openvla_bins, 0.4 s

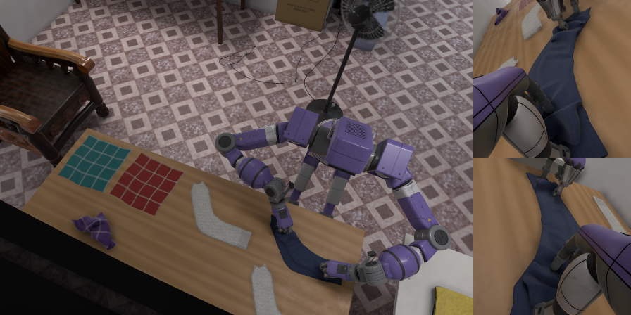R 208 303 1409, -1 51 86, 39 79 -47, 34, tips 15 13 124, 15 81 125, 7 44 74, -10 40 66. L 391 474 1310, -2 52 86, 96 26 -14, 34, tips 15 -13 124, 15 -81 125, 6 -43 74, -10 -40 66. Base. Camera 2184, 1 -52 -86

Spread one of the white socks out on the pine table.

126 125 130 128 128 128 89 128 128 128 128 128 128 128 128 128 128 128 128 132 129 128 128 128 128 89 128 128 128 128 128 128 128 128 128 128 128 128 128 128 128
